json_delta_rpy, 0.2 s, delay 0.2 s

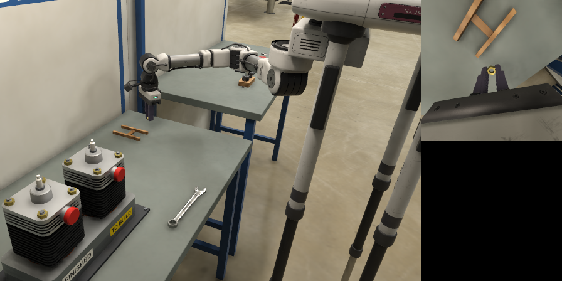R 769 -62 62, 0 0 -100, 82 -58 0, 16. Base. Camera 100 1104 695, 28 -83 -48, -93 -36 8

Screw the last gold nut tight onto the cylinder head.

{"arm": {"position": {"x": -9.5, "y": 42.5, "z": 16.6}, "rotation": {"roll": 0.2, "pitch": 0.0, "yaw": 14.7}, "grip": 0.00}}
